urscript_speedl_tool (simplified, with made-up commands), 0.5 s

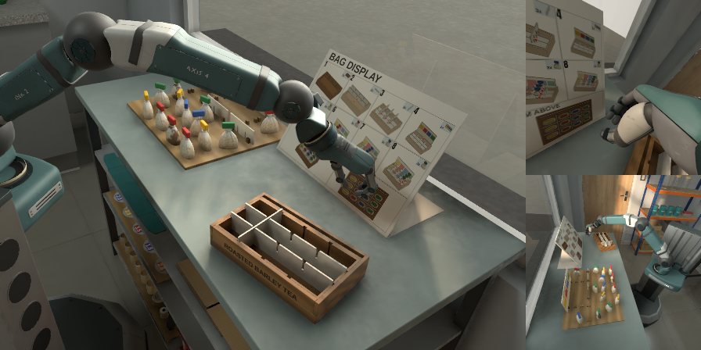R 210 526 728, 17 95 27, 88 -3 -47, 18, tips 15 30 124, 21 63 125, 4 64 125. Base. Camera 642, 3 57 82, 100 -5 0

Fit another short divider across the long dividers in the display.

speedl(in_tool([0.000, 0.000, 0.000, 0.00, 0.00, 0.00]), a=5)
rq_move(207)
set_thumb([0.000, 0.000, 0.000])
set_index([0.000, 0.000, 0.000])
set_middle([0.000, 0.000, 0.000])
set_base([-0.029, -0.001, 0.105])
